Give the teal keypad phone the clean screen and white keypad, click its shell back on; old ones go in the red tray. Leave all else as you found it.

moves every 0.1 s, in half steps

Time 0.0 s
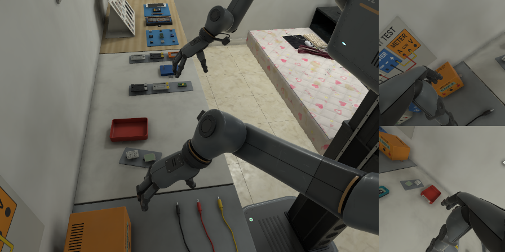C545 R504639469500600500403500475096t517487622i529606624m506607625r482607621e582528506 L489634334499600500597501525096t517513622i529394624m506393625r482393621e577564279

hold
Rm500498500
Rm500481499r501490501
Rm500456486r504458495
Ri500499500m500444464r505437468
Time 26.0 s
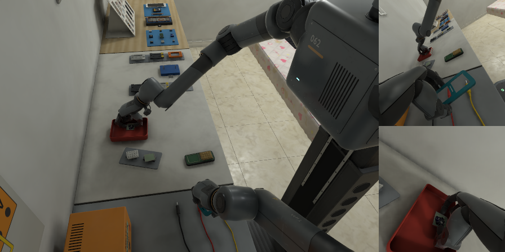C545 R440694445500600500400500506016t517524608i526567610m506545565r487542558e540610479 L516675346501600500553500415043t517484623i526424624m506425624r486457557e570581261

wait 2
Rt501501500i500497499
Rt500501500i500499500
Rt500499500i500501500
Rt500498500i500502500
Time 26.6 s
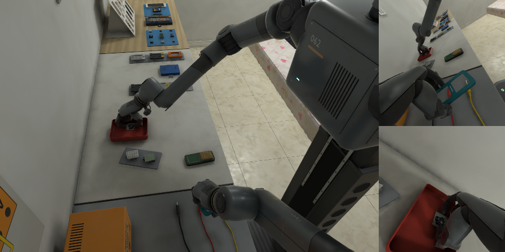C545 R440694445500600500400500506017t517523608i526568610m506545565r487542558e540610479 L516675345501600500553500415043t518484623i526424624m506425624r486457557e570581261

Rt500497500i500503500
Rt500493500i501508500m500499504r500499503
Rt500495500m500500506r500499505
Rm500500506r500499506
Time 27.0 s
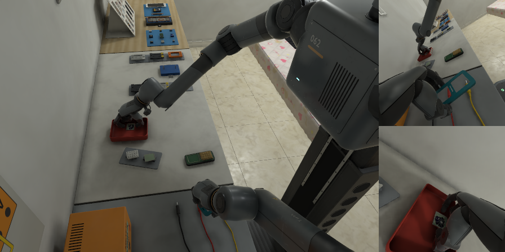C545 R440694445500600500400500506026t517517608i527575610m506544569r487541562e540610479 L516675346501600500553500415043t518484623i526424624m506425624r486457557e570581261

Rm500500506r500499505
Ri500500499
R500498500m500499503r500500502
Rr500500501
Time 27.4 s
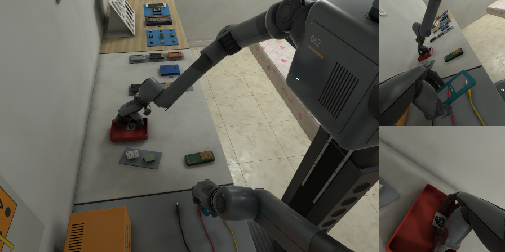C545 R440694445500600500400500506026t517517608i527576609m506544574r487540566e540610479 L516675346501600500553500415043t518484623i526424624m506425624r486457557e570581261

R500482500m500500501
R501458498
R509448485500514500500 Lt500483497
R526456459500538500500
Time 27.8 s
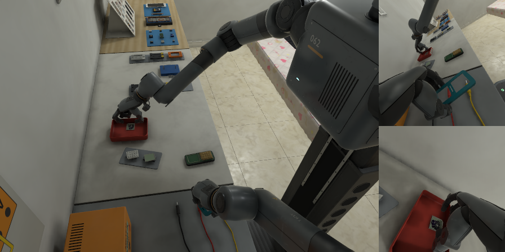C545 R442686443500600500401500514027t517517608i527576609m506544575r487540566e541608482 L516675346501600500553500415043t517484623i526424624m506425624r486457557e570581261

R541472431500562500500e504538469
R552484412500582500500e493558435
R559492397500596500500e484572402
R562494392500600500500e478570377
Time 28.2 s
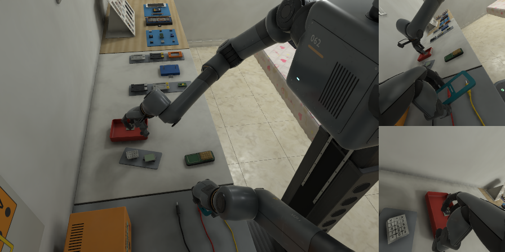C545 R451682427500600499421500561027t517517608i527576609m506544575r487540566e540619470 L516675346501600500553500415043t516484623i526424624m506424624r486457557e570581261

R560494396501596498500e477558366
R557496401501590498500e480542363 L500500500
R549504419501576498500e488526380
R533516443503554499500e493512411
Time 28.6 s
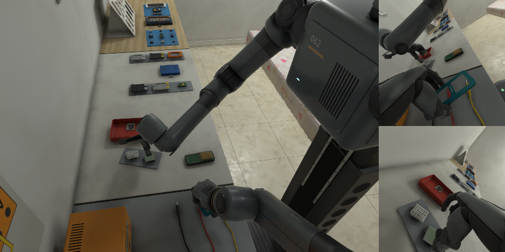C545 R464682406500600499479500598027t517517608i527576609m506544575r487540566e537628444 L516675345501600500553500415043t516484623i526424624m506424624r486457557e570581261

R520530467501532498500
R509536485
R504530495
R501514498 Lt502483497
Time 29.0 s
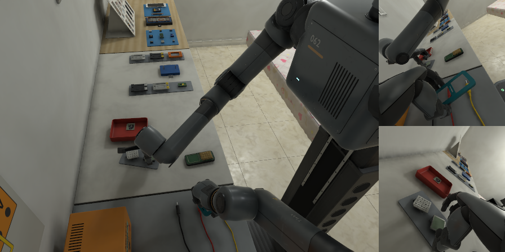C545 R466688403500600500488500599027t517517608i527576609m506544575r487540566e537629435 L516675346501600500553500415043t516484623i526424624m506424624r486457557e570581261

hold
hold
hold
hold
R503508495t500502499i500498500
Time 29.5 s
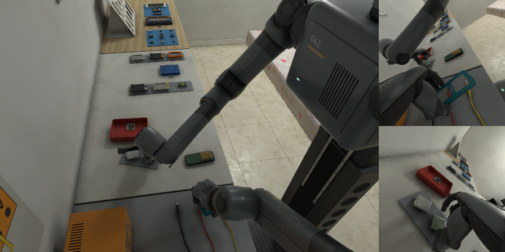C545 R466689403500600500488500599027t517517608i527576609m506544575r487540566e537629435 L516675346501600500553500415043t517484623i526424624m506424624r486457557e570581261

R504516491t500503499m500500499
R503516493m500500501
R502512496i500499500m500500499
R500506500t501503500i500497499m500500497r500500498
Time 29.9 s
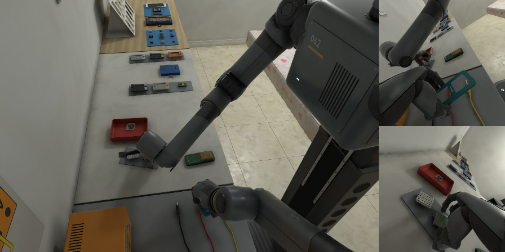C545 R466692401500600500488500599023t517520607i526574609m506544575r487540566e537629434 L516675345501600500553500415043t517484623i526424624m506424624r486457557e570581261

Rt500499500i500499500m500500499r500500501
Rt500499500m500500501r500500501
Ri500501501
Rt500502500i500498500
Rt500504500i500495500
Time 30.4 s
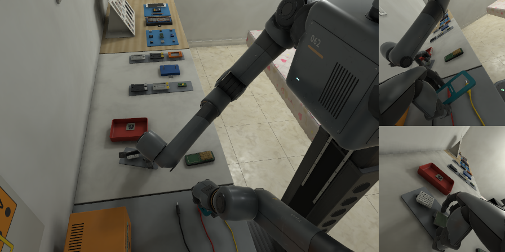C545 R466692402500600500488500599022t517520607i526572609m506544575r487540567e537629434 L516675345501600500553500415043t517484623i526424624m506424624r486457557e570581261

R500500500502498501500
Rt500504500i500495500
R500500500500500500500i500496500
Rt500498500i500499500
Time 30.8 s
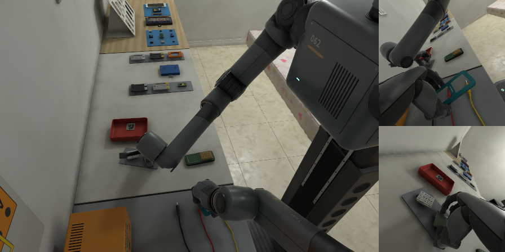C545 R466692402500600500487500599016t517523608i526568609m506544575r487540567e537629434 L516675346501600500553500415043t517484623i526424624m506424624r486457557e570581261

Rt500500499i500498499m500500499r500500498
R502498501t501502499i500497498m500500497r500500497
R504484500t501504500i500496499
R513468501500498500500m500500497r500500497
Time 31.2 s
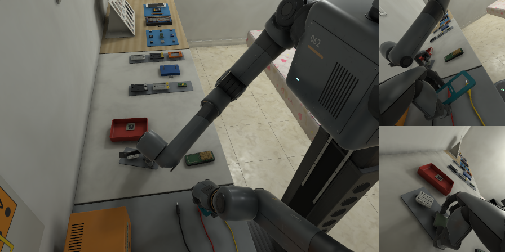C545 R467691402500600500487500599016t518523608i526567609m506544572r487540564e538630434 L516675346501600500553500415043t517484623i526424624m506424624r486457557e570581261

R533462500500490500500t500503499m500500497r500500497
R550464501500478500500m500500497r500500497
R548476501500448500500m500500497r500500497e531504574
R538490500500420500500e524490600
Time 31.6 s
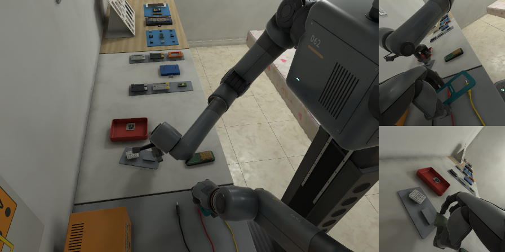C545 R475683401499600500468500595016t517523608i526567609m506544569r487540561e544632445 L516675345501600500553500415043t517484623i526424624m506424624r486457557e570581261

R535500501501406498500m500500497r500501498e522478609 Lt503483497i500508499
R535500501501404498500e522466609
R535500501500404500500e518454608
R538500500500404500500m500500499r500501499e515442604
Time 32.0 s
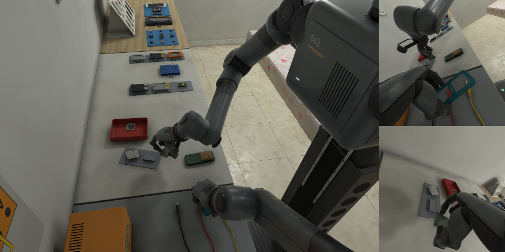C545 R482683402500600501414500551016t517523608i526567609m506544566r487541559e548625468 L516675346501600500553500415043t518484623i526424624m506425624r486457557e570581261

R538500500500406500500e511432595
R535500501498406499500e507422585
R533500500498404499500e500416575
R535500501498404499500e494414561
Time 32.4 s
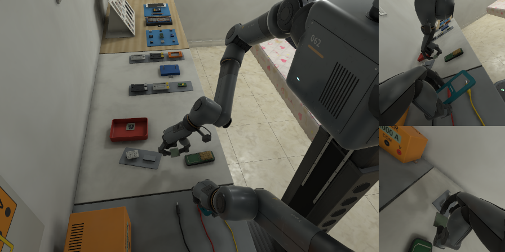C545 R489683402500600501400500492016t517523608i526567609m506544566r487542558e549609486 L516675346501600500553500415043t518484623i526424624m506425624r486457557e570581261

R535500501498404499500e485414546
R533500500498404499500e472416531
R531498499498404499500 Lt500483497i500508499
R529498498499408497500
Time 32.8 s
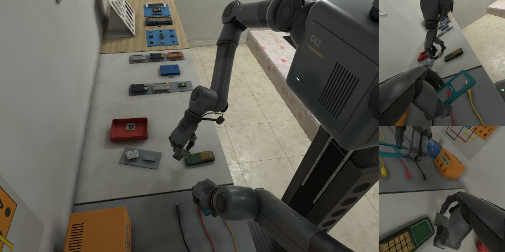C545 R499684402499600501436500423016t517523608i526567609m506544566r487542558e544592493 L516675346501600500553500415043t518484623i526424625m506425624r486457557e570581261

R522498501499424497500
R513500501498442499500
R511502501498452499500e445446472
R510504498500454500500e435444459
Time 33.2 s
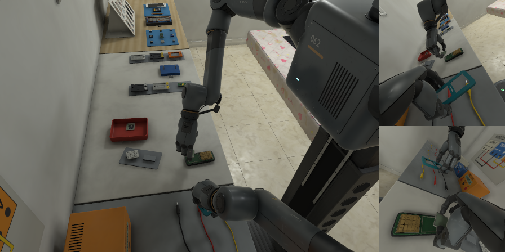C545 R503684402500600500479500402016t517523608i526567609m506544565r487542558e532578489 L516675345501600500553500415043t517483623i526424625m506424624r486457557e570581261

R513508495500452500500e418434435
R513512500500454500500
R507520503502470501500
R505528504
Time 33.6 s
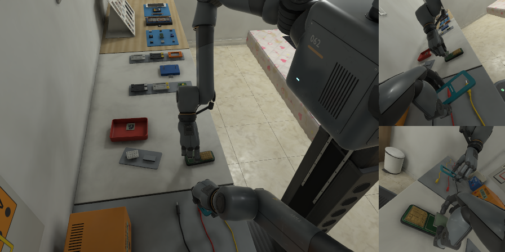C545 R506687402499600500509500400016t517523608i526567609m506544565r487542558e517567476 L516675345501600500553500415043t517483623i526424625m506424624r486457557e570581261

R505522503501498498500
R504508502
hold
hold
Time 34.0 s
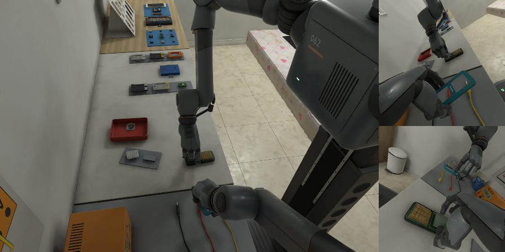C545 R507689402500600500510500401016t517523608i526567609m506544565r487542558e516569475 L516675346500600500553500415043t517483623i526424625m506424624r486457557e570581261

hold
hold
hold
R502506501500502500500
